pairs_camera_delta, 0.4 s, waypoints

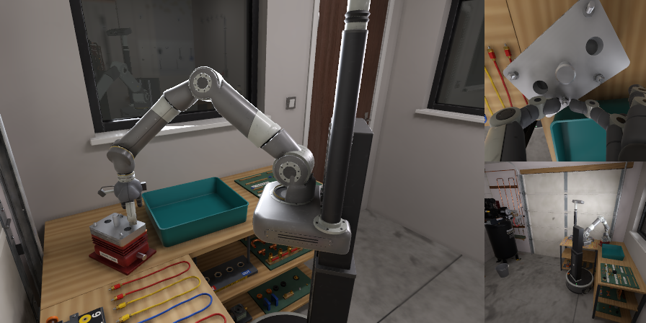R -431 230 1095, 0 94 35, -37 -33 87, 13, tips 0 -20 158, 30 115 165, 0 17 160, -30 113 167. Base. Camera 753, 0 -94 -35

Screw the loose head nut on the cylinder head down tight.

position x=-1 y=+0 z=+0 rotation rx=-0.1 ry=-46.4 rz=-17.8 grip=-10 thumb thumb_x=+0 thumb_y=+5 thumb_z=+0 index index_x=+0 index_y=+9 index_z=-7 middle middle_x=+0 middle_y=-4 middle_z=+0 ring ring_x=+0 ring_y=+12 ring_z=-10 | base forward=+0 left=+0 turn_left=+0.0
